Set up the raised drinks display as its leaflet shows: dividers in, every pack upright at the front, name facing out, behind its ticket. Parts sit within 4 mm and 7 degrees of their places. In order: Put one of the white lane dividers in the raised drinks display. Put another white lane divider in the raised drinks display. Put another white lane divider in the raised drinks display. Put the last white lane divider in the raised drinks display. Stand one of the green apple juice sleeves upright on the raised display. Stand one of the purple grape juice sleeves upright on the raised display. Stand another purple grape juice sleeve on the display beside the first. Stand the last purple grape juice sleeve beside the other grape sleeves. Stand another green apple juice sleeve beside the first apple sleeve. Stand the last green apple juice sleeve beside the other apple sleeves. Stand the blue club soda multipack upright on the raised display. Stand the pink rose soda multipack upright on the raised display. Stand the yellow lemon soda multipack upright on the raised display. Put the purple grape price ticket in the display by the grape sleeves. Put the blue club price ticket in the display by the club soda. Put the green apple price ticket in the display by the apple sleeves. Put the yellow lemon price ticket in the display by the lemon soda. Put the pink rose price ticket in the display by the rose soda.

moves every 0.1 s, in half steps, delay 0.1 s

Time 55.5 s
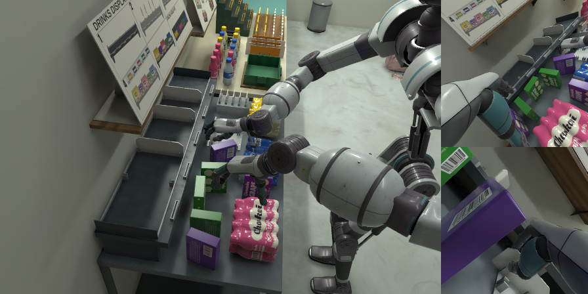C542 R501755547455583533412453498008t521543653i530571655m506572655e620699619 L525695416500600500588500452119t521514652i530370654m506370654e632626328

Rt500503501i500499500m500499500
Rt500504500
Rt500501499i500498499m500499499
Rt501513495i499488496m501494497
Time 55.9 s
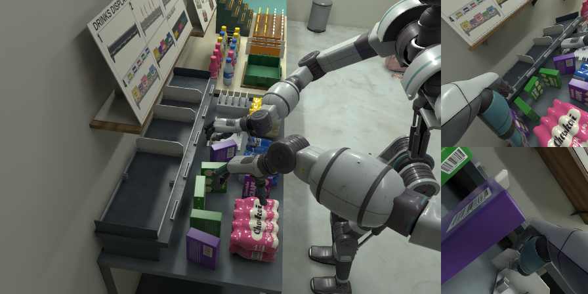C542 R501755547455583533412453498004t521546653i530570655m506570655e620699619 L525695416500600500588500452119t521514652i530370654m506370654e632626328

Rt503525490i499479492m501489495
Rt504535484i499473488m501486493
hold
Rm501488494
hold
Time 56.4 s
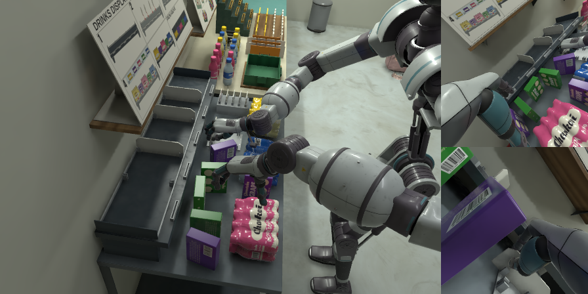C542 R501755547456583533411454498000t520549652i527568654m506568654e619699619 L524695416500600500588500452119t521514652i530370654m506370654e632626328

Rt506533485
hold
R501492502
R501478502
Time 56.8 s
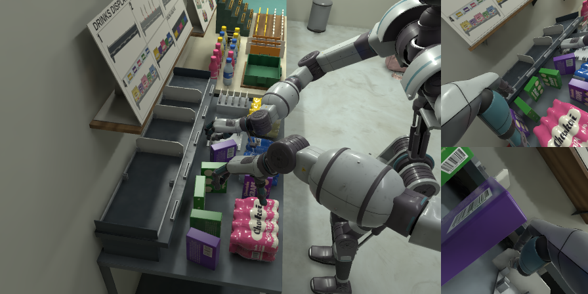C542 R501755547456584533411454498000t520549652i527568654m507568654e619699619 L524695416500600500588500452119t521514652i530370654m506370654e632626328

R501462502
R502452499
R505448494e494482512
R516442491e496480515
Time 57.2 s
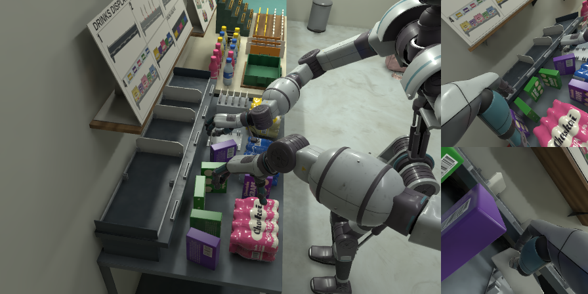C542 R502747548456584533411454499000t521549652i527567654m507567654e619697621 L524695416500600500588500452119t521514652i530370654m506370654e632626328

R526430492e499480520
R534418493e500478522
R529406492502496499500e494472523
R516396484503492498500e483462521
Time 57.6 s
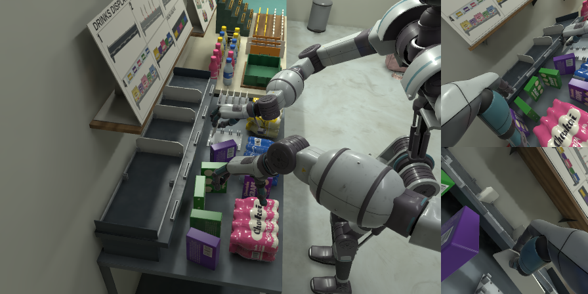C542 R507730546455583532412453497000t522548653i527567654m507566653e619691626 L525695416500600500588500452119t521514652i530370654m506370654e632626328

R498398472504482495500e470456516
R481406455503470491500e460448513
R468420440502464489500e452446504
R459426431503462491500t503534484i502476489m499491496e444446493
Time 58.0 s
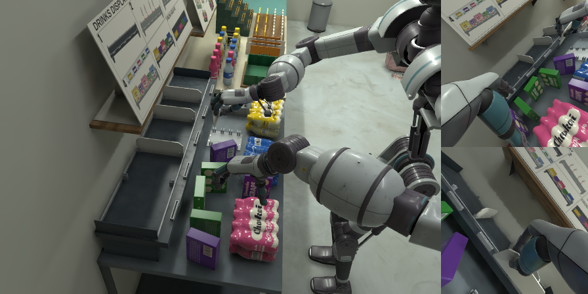C542 R505711537454585526412458479000t522548653i527566654m507566653e611681628 L525695416500600500588500452119t521514652i530370654m506370654e632626328

R455436424504462492500e437448483
R452444417504462492500e434448475
R450450411506460491500
R448456407506460491500
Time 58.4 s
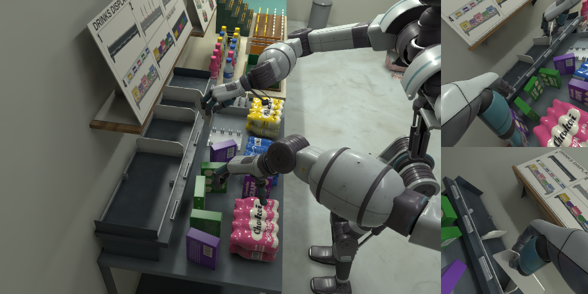C542 R495699519453587517419465454000t521548653i528566654m505566654e597670623 L524695416500600500588500452119t521514652i530370654m506370654e632626328

R446466406504462492500
R445472404505462494500e432450445
R444480402505462494500e432446440
R444486402507462495500e434446434
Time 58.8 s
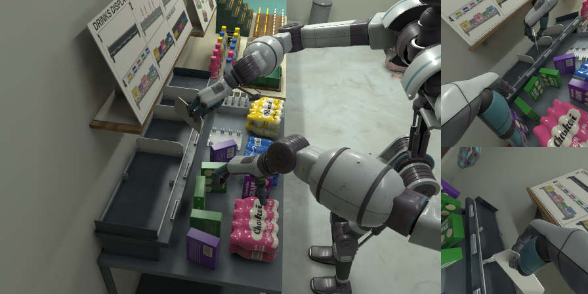C542 R483693499454588509433472431000t521548653i528566654m505566654e582660611 L524695416500600499588500452119t521514652i530370654m506370654e632626328

R446498401507460495500
R445502404508460497500
R449514409508460497500
R452522414508460497500
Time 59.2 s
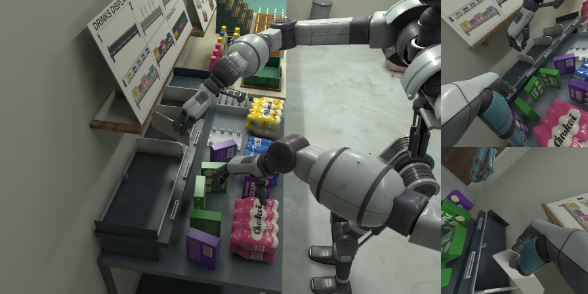C542 R472694478456590503454480413000t521548653i528566654m505566654e570650594 L524695416500600499588500452119t521514652i530370654m506370654e632626328

R455532422509462499500
R460542428508462501500
R468550440507464500500
R474550452506468501500
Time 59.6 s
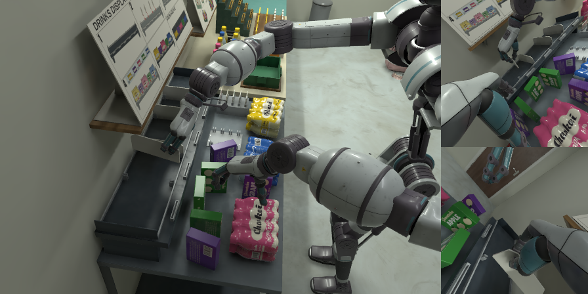C542 R464703463457590497480487403000t521548653i528566654m505566654e564649575 L524695416500600499588500452119t521514652i530370654m506370654e632626328

R482548467504478502500
R491546484503490500500t502534484i500477490m502491496e499520464
R497530495501496502500
R500512500
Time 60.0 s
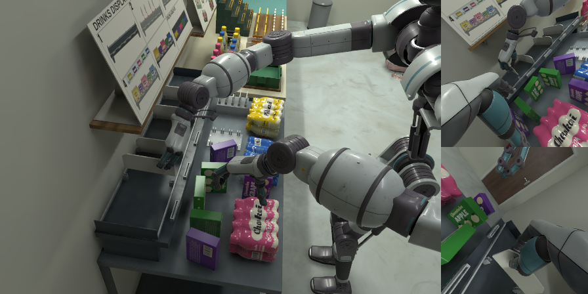C542 R461712458457590494490489401000t522548653i530565654m506567654e563653566 L524695416500600500588500452119t521514652i530370654m506370654e632626328

Ri499480490m500490495
hold
hold
R499506498498502504500i504475488
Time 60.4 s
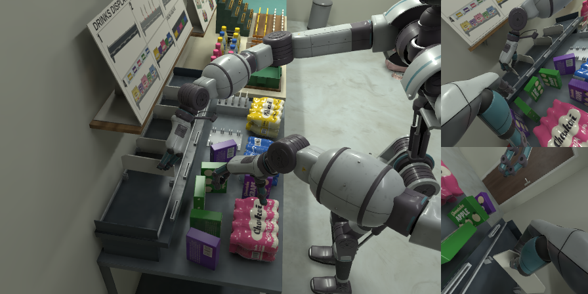C542 R461712458456590494490489401000t519548652i525566654m505567654e563654566 L525695416500600500588500452119t521514652i530370654m506370654e632626328

R497510500497502507500
R498512501499502508500
R497510500497502509500i501477489
R497514500496502508500
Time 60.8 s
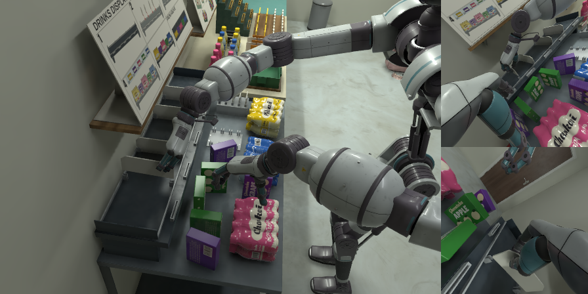C542 R460714458451587493489486402000t520548653i529566654m505567654e564656568 L524695416500600500588500452119t521514652i530370654m506370654e632626328

R499516498497502507500i500478490
R499518498
R500520500
R500520500
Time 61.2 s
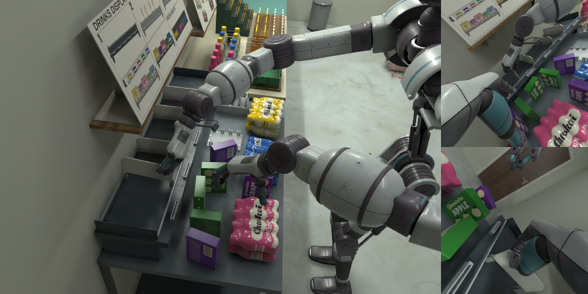C542 R460719458449586492489485402000t521548653i529566654m505567654e565659568 L524695416500600500588500452119t521514652i530370654m506370654e632626328

R500518500
R504516499499500498500
R507514500
R504508499499500496500
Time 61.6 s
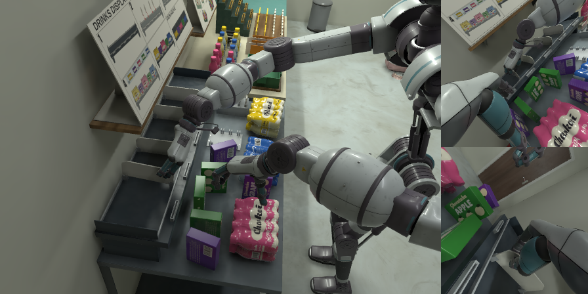C542 R461722458450586492489484402000t521548653i529565654m505567654e566661568 L524695416500600500588500452119t521514652i530370654m506370654e632626328

R500506500498500494500
R497504500498500494500
R497504500499500496500
R496504501499500496500
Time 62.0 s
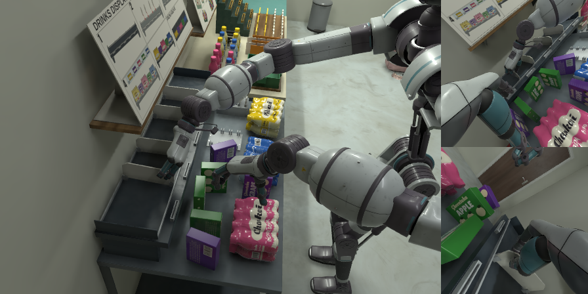C542 R460723458453588491488484402000t521548653i529565654m505567654e566662566 L524695416500600500588500452119t521514652i530370654m506370654e632626328

R496506501499500496500
R497504500
hold
hold
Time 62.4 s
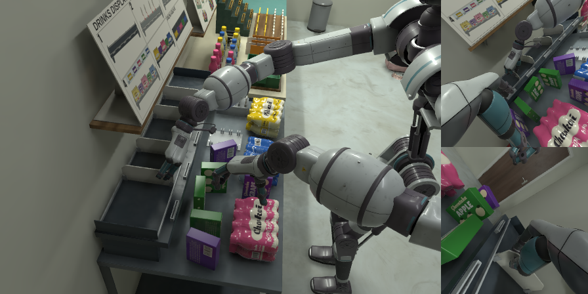C542 R460724458455589491488484402000t521548653i530566654m505567654e566662564 L525695416500600500588500452119t521514652i530370654m506370654e632626328

Rt502526489i500484493m501492496
Rt500509497i500495498m500497499
Rt500499500i499500500m500501500
Ri499501500
Rm500501500
Rt501500500i500501500m500501500
Rt501498500i500503500m500503500
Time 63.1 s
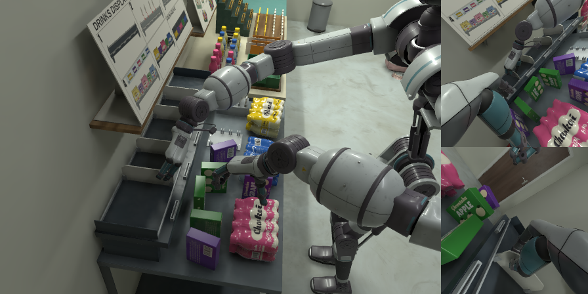C542 R460724458455589491488484402002t520546653i529568655m505569655e566662564 L525695416500600500588500452119t521514652i530370654m506370654e632626328

Rt501494500i500508500m500507500
Rt501493500m500506500
Rt501497500i500505500m500503500
R500500500i500501500
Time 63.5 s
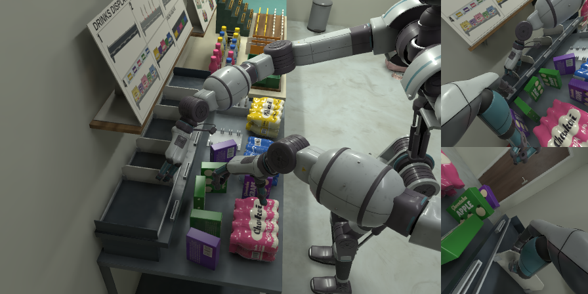C542 R460724458455589491488484402014t521540653i529575655m505575655e566662564 L524695416500600500588500452119t521514652i530370654m506370654e632626328

hold
Rm501500500
hold
hold
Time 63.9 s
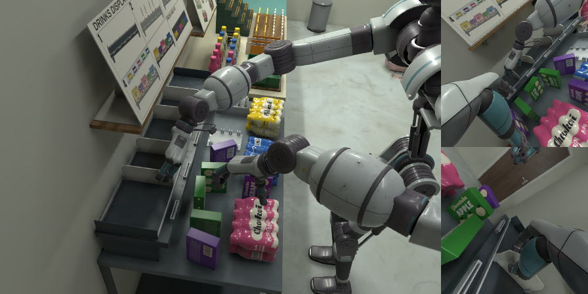C542 R460724458455589491488484402014t522541653i529575655m506575654e566662564 L525695416500600500588500452119t521514652i530370654m506370654e632626328

R503480500t500496500i500504500m500504500e494480509 L502496479500498500500
R509458499t500493500i500508500m500508500 L506490457500494500500
R521436492502502503500t500490500i500511500m500510500 L509484433500494500500
R542438480505502504500t500489500i500511500m500511500 L513484418500494500500
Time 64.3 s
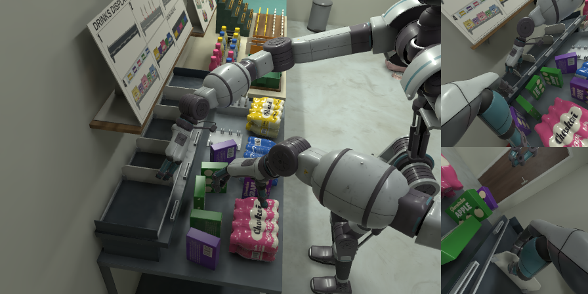C542 R461718458454589491488484402023t521536653i529580655m506580654e565657568 L525694410500600500589500455119t521514652i530370654m506370654e638620327

R562448459507502510500t500488500i500511500m500511500 L513480403500492500500e562450491
R578470441510502515500t500490500i500509500m500509500e495476511 L513476393502492499500e563452493
R589498428511502516500 L514478390502492499500
R586494423510502518500 L512472387500492500500
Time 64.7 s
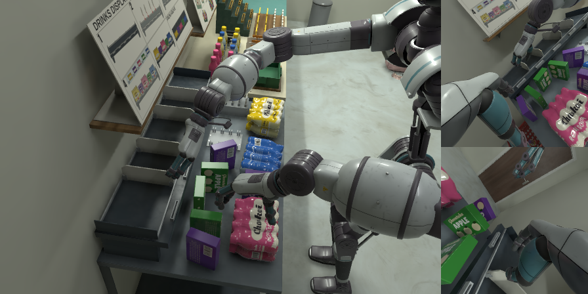C542 R475710449447585497487489401049t521523653i529593655m506593654e563652571 L528689389500600500591500459119t521514652i530370654m506370654e651609325

R593524428509502513500 L517484391499494498500
R588528431510502515500 L513478396499494498500
R584530432509502516500 L511476407500492500500
R581540434509502516500 L510482420500492500500
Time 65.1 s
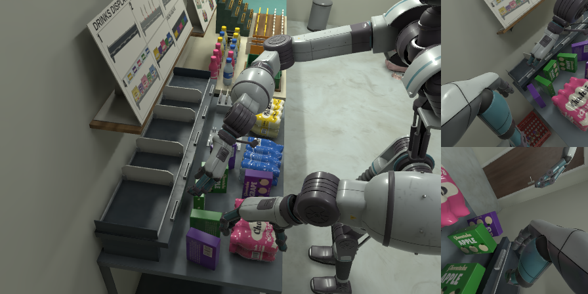C542 R493712433438578504487494401052t521522653i529594655m506594655e566662563 L531684366500600500593500464119t521514652i530370654m506370654e661601326

R568550443510502515500e515550451 L507488437499494498500
R551552457509502513500e515540458 L504490453499496498500
R528550478506500508500 L503496476
R510542493 L500498493
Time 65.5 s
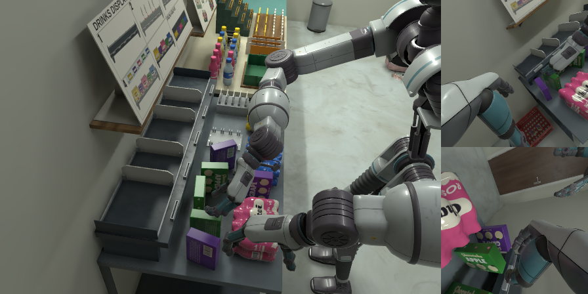C542 R506723423431571509486499401052t521522653i529594655m506594655e569672554 L532682353501600500595499468119t521514652i530370654m506370654e664599326

R501524502
R501510502
R500500500
hold
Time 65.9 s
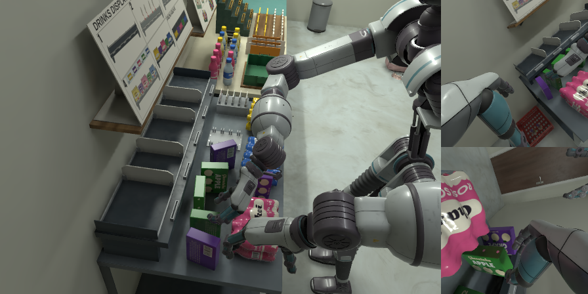C542 R507727423430571509486499401052t521522653i529594655m506594655e570674554 L532682354501600500595499468119t521514652i530370654m506370654e664599326

hold
hold
R500518500
R499538498
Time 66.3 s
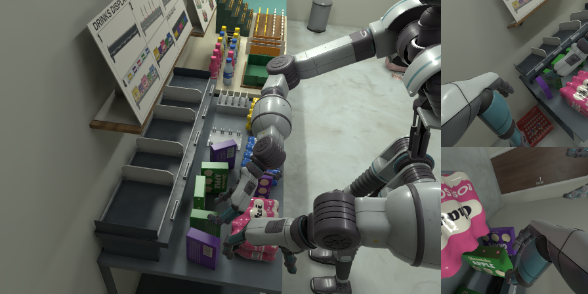C542 R507727422430571509486499401052t521522653i529594655m506594655e570674553 L532682353501600500595499468119t521514652i530370654m506370654e664599326

R502558499500498500500
R502566499
R500568500e519532492
R502564499
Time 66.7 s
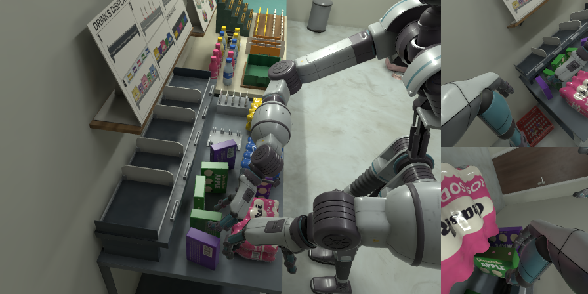C542 R507740422430571509487500401052t521522653i529594655m506594655e574682552 L532682353501600500595499468119t521514652i530370654m506370654e664599326

R502550499e526540492
R502540499e531548493
R502520499e522532497
Re507512500
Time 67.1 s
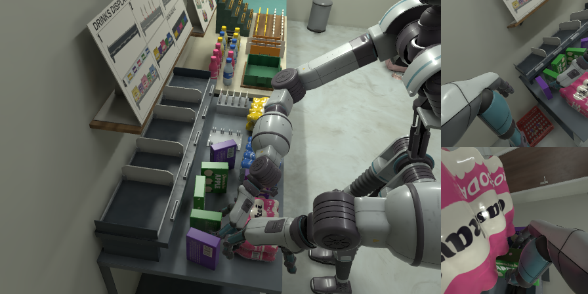C542 R507750422430571509487500401052t521522653i529594655m506594655e579689550 L532682353501600500595499468119t521514652i530370654m506370654e664599326

R500500500
hold
hold
hold
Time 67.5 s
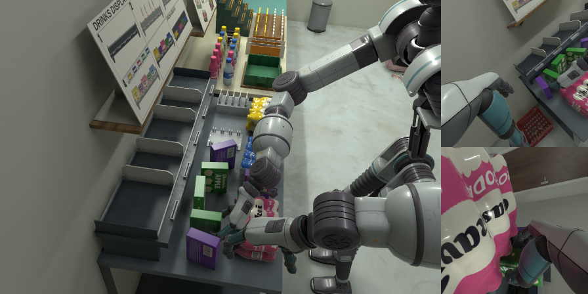C542 R507750422430571509487499401052t521522653i529594655m506594655e579690550 L532682353501600500595499468119t521514652i530370654m506370654e664599326

Rt500504500i500496500m500496500
Rt500505500i500495500m500495500
Rt500505500i500495500m500495500
Rt500504500i500495500m500495500
Rt500503500i500495500m500495500
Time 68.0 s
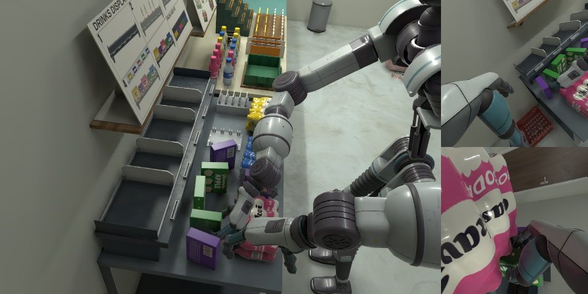C542 R507750422430571509487499401043t522526653i529589655m506589654e579690550 L532682353501600500595499468119t521514652i530370654m506370654e664599326

Rt500503500i500495500m500495500
Rt500503500i500495500m500495500
Rt500503500i500499500m499500500
Rt500505499i500496499m500498499
Rt501519495i500487496m500494497
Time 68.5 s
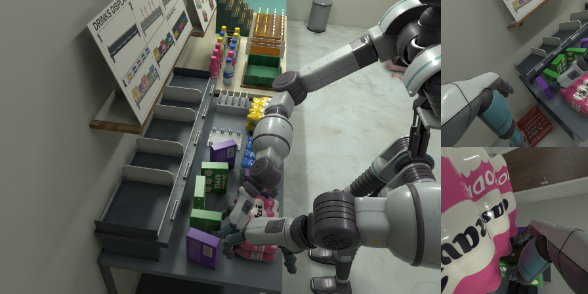C542 R507750422430571509487499401034t522530653i529584654m506585654e579690550 L532682353501600500595499468119t521514652i530370654m506370654e664599326

Rt503532490i500478493m501488495
Rt503535488i500476492m500487495
Ri500476492m500486496
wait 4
R500478500
R500456500
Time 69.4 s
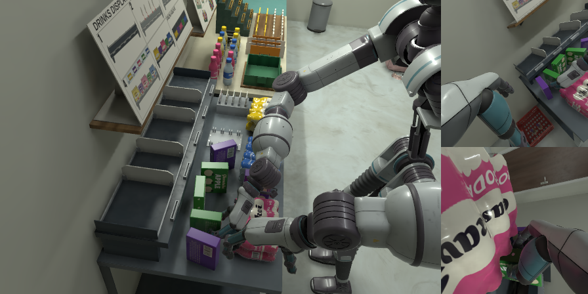C542 R507749422430571509487499401032t522532653i530583654m505584655e579689550 L532682353501600500595499468119t521514652i530370654m506370654e664599326

R498430501
R503414500e476460514
R509400509496504498500e476458522
R514400517490510492500e483466529
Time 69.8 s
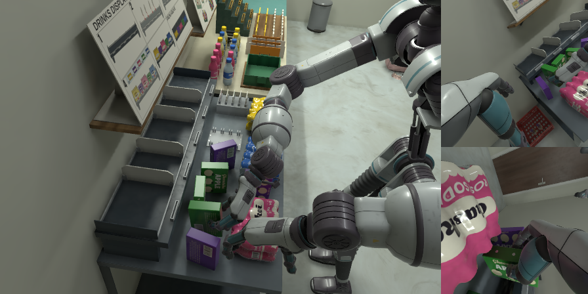C542 R507732423431571508486498401032t523531653i530583654m505584655e574682554 L532682353501600500595499468119t521514652i530370654m506370654e664599326

R525420532485516486500
R534442542480520482500
R535460551478522479500
R532462556478522479500
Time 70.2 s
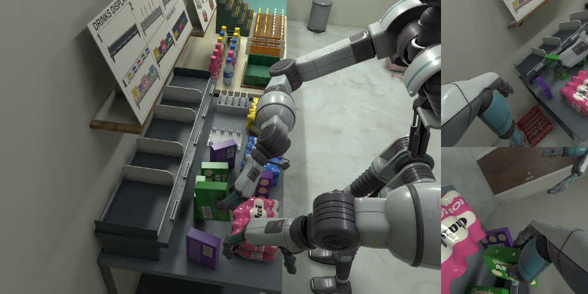C542 R514719431442581506473487405032t523531653i530583654m505584655e576683564 L532682353501600500595499468119t521514652i530370654m506370654e664599326

R526462562478522479500
R522466567475520478500e529520565
R516468572475520478500e529516570
R512468577477520477500
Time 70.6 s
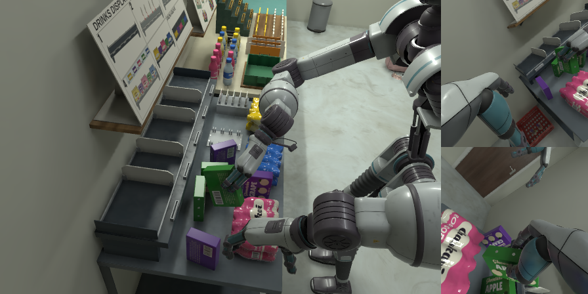C542 R520712445456590498456477413032t523531653i530583654m505583655e582687578 L532682353501600500595499468119t521514652i530370654m506370654e664599326

R508466582477518477500
R505468587477518477500
R499468593476518476500
R497468597476518476500e541498583
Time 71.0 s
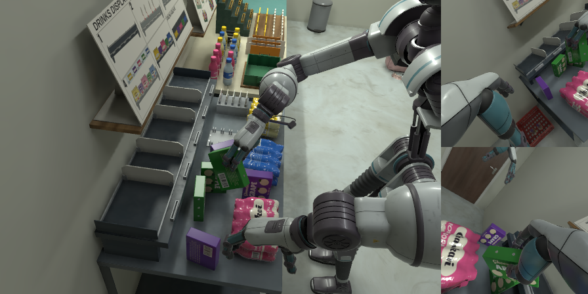C542 R521706462472595486441472425032t523531653i530583654m505583655e590690594 L532682353501600500595499468119t521514652i530370654m506370654e664599326

R492468601476518476500e542490585
R487470604476518476500e546488583
R485470608477518477500e549486581
R482472610478518476500e549482578
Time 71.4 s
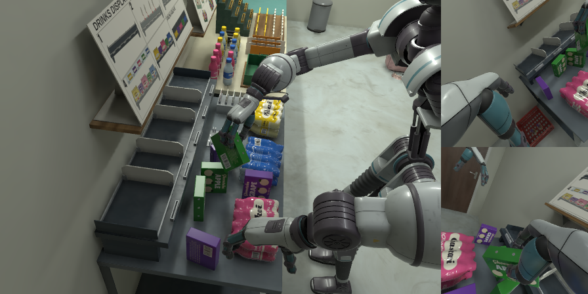C542 R520699484486595472427471438032t523531653i530583654m505583655e600688612 L532682353501600500595499468119t521514652i530370654m506370654e664599326

R477472611478518476500e546478573
R475474610480518478500t501534488m501487494e544478567
R473478609482518478500e544478560
R471476608483518480500e539476553
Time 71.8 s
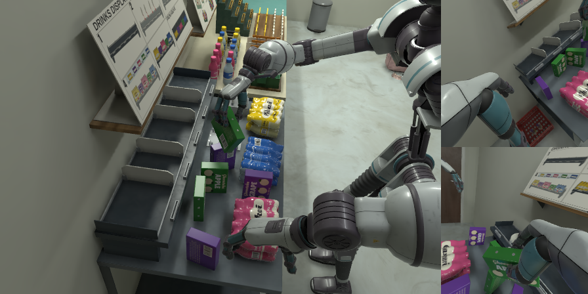C542 R515694507497591459415476453032t522531653i530583654m505583654e610683626 L532682353501600500595499468119t521514652i530370654m506370654e664599326

R465478607483520480500e536474548
R464484606485520481500
R460480603486520483500
R458484605487522482500
